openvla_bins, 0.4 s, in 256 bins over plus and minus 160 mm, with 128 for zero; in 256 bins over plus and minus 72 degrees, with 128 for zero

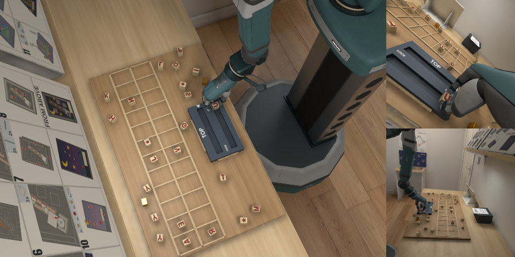R 68 -75 1292, 0 42 91, -93 33 -16, 8, tips 15 29 125, 15 61 125, 6 44 71. Base. Camera 1206, 2 -39 -92

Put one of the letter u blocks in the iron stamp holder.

127 126 130 129 128 128 12 128 127 128 127 130 128 128 128 128 128 128 128
